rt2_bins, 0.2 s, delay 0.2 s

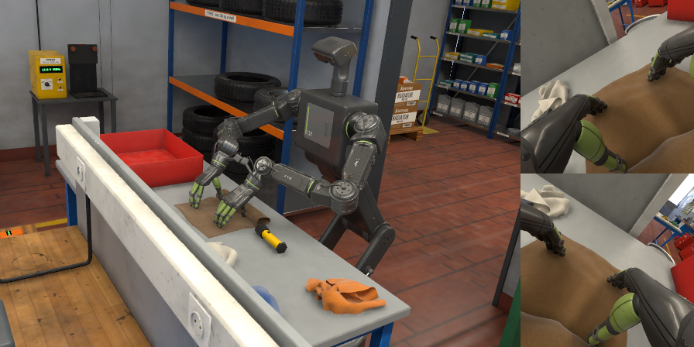R 519 -74 868, -3 17 -99, 100 6 -2, 96, tips 15 -10 124, 21 104 125, 4 103 126, -13 105 122, -27 101 104. L 508 72 869, -2 -18 -98, -100 -5 3, 96, tips 15 10 123, 22 -104 124, 4 -104 125, -13 -105 122, -29 -103 103. Base. Camera 1341 1493 1670, -52 -78 -36, -85 53 8

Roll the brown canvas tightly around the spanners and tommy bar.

0 128 128 140 130 116 128 12 128 133 130 128 125 129 128 128 128 128 123 128 128 125 130 128 128 140 129 115 128 12 128 125 128 128 130 128 128 127 129 128 134 128 128 132 129 128 128 128
